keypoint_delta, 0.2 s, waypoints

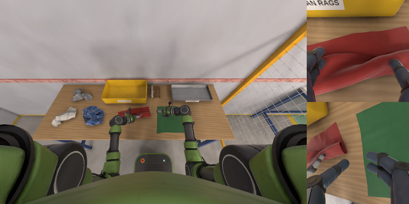R 63 791 374, -41 88 25, 89 44 -8, 30, tips 0 -24 146, 12 23 146, -12 23 146. L -182 840 391, 0 76 64, 99 6 -8, 118, tips 0 69 145, 12 -67 147, -12 -67 147. Base. Head 0 58. Camera 882, 0 85 53, 100 0 0

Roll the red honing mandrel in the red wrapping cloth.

R499500500498499500506502501t500500500i500500500m500500500 L506490490484500511492500489t500500499i500501500m500501500 B500500500
